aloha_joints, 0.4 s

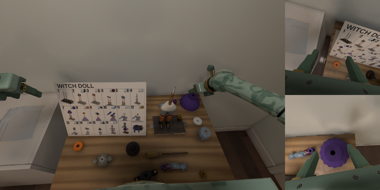R joints 49 51 -62 85 67 -59 -138, 567 -340 129, 48 7 -87, 16 -99 1, 69. L joints 67 84 -62 122 101 -90 -114, 426 395 324, 35 0 -94, 1 -100 1, 67. Torso joints 390. Base. Head -3 52. Camera 124 -4 680, 61 -4 -79, -6 -100 0
[1.161, 1.463, -1.086, 2.135, 1.770, -1.565, -1.986, 0.61, 0.851, 0.893, -1.083, 1.476, 1.163, -1.037, -2.416, 0.63, 0.390, 0.000, 0.000, 0.000, -0.057, 0.908]

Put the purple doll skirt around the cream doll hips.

[1.161, 1.464, -1.086, 2.135, 1.770, -1.564, -1.986, 0.61, 0.808, 0.824, -1.101, 1.364, 1.095, -0.936, -2.463, 0.63, 0.390, 0.000, 0.000, 0.000, -0.058, 0.908]
